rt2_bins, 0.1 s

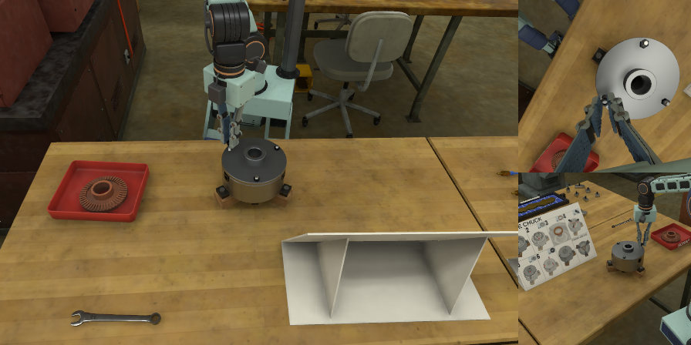R 449 34 1020, 0 0 -100, 45 89 0, 12. Base. Camera 1079 175 1583, -68 -7 -73, -16 99 6

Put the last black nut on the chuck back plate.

0 128 128 127 128 128 128 254 128 128 128
